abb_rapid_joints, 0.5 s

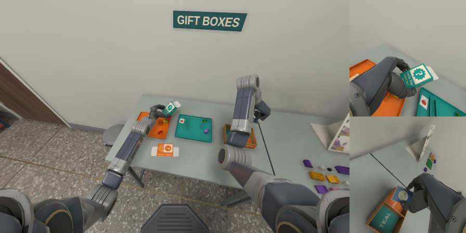R joints 2 49 14 70 -50 -106 60, 540 -406 149, -6 0 -100, -4 -100 0, 19, tips 15 23 125, 15 71 125, 6 43 68, -10 41 60, -21 40 55. L joints 20 23 -40 76 14 -27 70, 650 53 79, 44 -74 -50, -87 -50 -2, 53, tips 15 -12 125, 23 -80 126, 6 -80 125, -10 -43 56, -22 -41 51. Torso joints 590. Base. Head 0 49. Camera 112 0 649, 66 0 -75, 0 -100 0
T_ROB_R: MoveAbsJ [2.4,49.5,13.6,69.8,-49.9,-106.3,59.7], vmax, fine, tool0;
T_ROB_R: g_MoveTo 19.1;
T_ROB_R: Set_thumb [15.5,23.2,124.5];
T_ROB_R: Set_index [15.3,71.1,125.1];
T_ROB_R: Set_middle [6.5,43.4,68.4];
T_ROB_R: Set_ring [-9.5,41.2,60.5];
T_ROB_R: Set_little [-21.2,40.4,54.8];
T_ROB_L: MoveAbsJ [19.8,23.2,-39.8,76.1,14.3,-26.9,70.0], vmax, fine, tool0;
T_ROB_L: g_MoveTo 52.8;
T_ROB_L: Set_thumb [15.1,-12.3,124.8];
T_ROB_L: Set_index [23.4,-80.5,125.8];
T_ROB_L: Set_middle [6.1,-79.6,125.3];
T_ROB_L: Set_ring [-10.0,-43.3,55.7];
T_ROB_L: Set_little [-21.7,-41.4,51.2];
Set_torso [590.0];
Set_base [0.0,0.0,0.0];
Set_head [0.0,48.6];

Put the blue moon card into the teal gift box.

T_ROB_R: MoveAbsJ [-5.3,50.4,7.5,72.3,-42.7,-103.4,41.6], vmax, fine, tool0;
T_ROB_R: g_MoveTo 4.1;
T_ROB_R: Set_thumb [15.4,26.5,124.0];
T_ROB_R: Set_index [16.1,68.1,125.2];
T_ROB_R: Set_middle [6.4,43.5,68.8];
T_ROB_R: Set_ring [-9.6,40.9,60.5];
T_ROB_R: Set_little [-20.9,40.4,54.8];
T_ROB_L: g_MoveTo 38.1;
T_ROB_L: Set_thumb [15.7,-23.3,124.1];
T_ROB_L: Set_index [23.5,-76.8,125.2];
T_ROB_L: Set_middle [5.9,-72.7,124.1];
T_ROB_L: Set_ring [-10.1,-43.6,55.4];
T_ROB_L: Set_little [-21.0,-40.6,52.0];
Set_head [0.2,48.7];
